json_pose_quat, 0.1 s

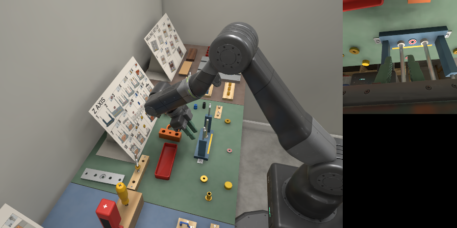R 483 -175 100, -58 0 -82, -1 -100 0, 30. Base. Camera 382 483 811, 21 -71 -67, -96 -27 -2
{"arm": {"position": [0.483, -0.175, 0.100], "rotation": [0.000, 0.953, -0.003, -0.302], "gripper": 0.030}, "base": [0.000, 0.000, 0.000]}

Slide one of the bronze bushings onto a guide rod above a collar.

{"arm": {"position": [0.507, -0.158, 0.146], "rotation": [0.000, 0.953, -0.003, -0.303]}}
